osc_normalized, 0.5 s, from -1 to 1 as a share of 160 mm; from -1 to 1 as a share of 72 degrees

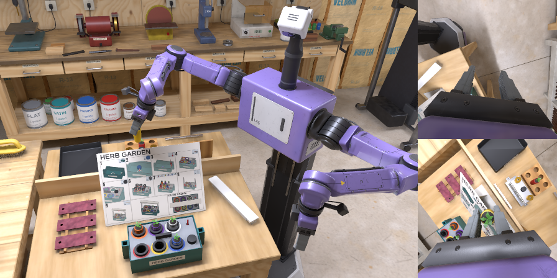R 528 -341 362, 22 -30 -93, -81 -59 0, 30. L 430 386 313, 0 0 -100, 85 53 0, 54. Base. Camera 1116 675 1152, -57 -58 -59, -74 68 4

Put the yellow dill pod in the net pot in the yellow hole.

[0.285, 0.644, -0.245, -0.003, 0.001, 0.374, 0.42, 0.000, 0.000, 0.000, 0.000, 0.000, 0.000, -0.16, 0.000, 0.000, 0.000]
